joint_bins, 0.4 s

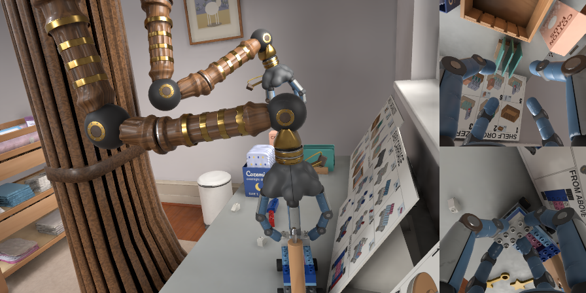R joints 16 7 -24 91 3 -96 85, 613 -188 100, 0 0 -100, 24 -97 0, 24, tips 0 -22 178, 38 1 178, 0 22 178, -38 0 178. L joints 93 -23 -55 130 -12 -97 -72, 499 420 265, 28 14 -95, -88 42 -20, 80, tips 0 50 179, 50 0 179, 0 -50 179, -50 0 179. Torso joints 575. Camera 752 -835 526, -40 87 -29, 92 38 -13

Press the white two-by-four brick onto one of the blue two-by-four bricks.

128 127 128 132 128 125 128 12 128 128 128 128 128 128 128 128 128 128 128 128 128 127 129 129 128 128 127 104 128 128 128 128 128 128 128 128 128 128 128 128 128
